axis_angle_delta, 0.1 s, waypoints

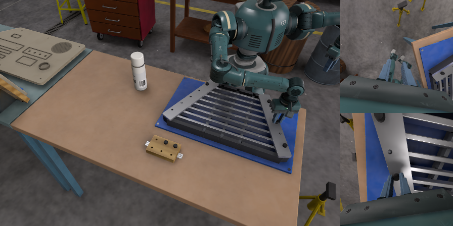R 498 -64 82, 0 -1 -100, -20 -98 0, 17. L 325 246 209, 0 0 -100, 38 -92 0, 28. Base. Camera 1094 -680 936, -65 12 -75, 18 98 0

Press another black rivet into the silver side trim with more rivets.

right position: 0.0 0.0 0.2; rotation: 0.56 -0.71 0.43 0.1; gripper: 3.4
left position: 0.1 0.0 0.0
base: 0.0 0.0 0.0
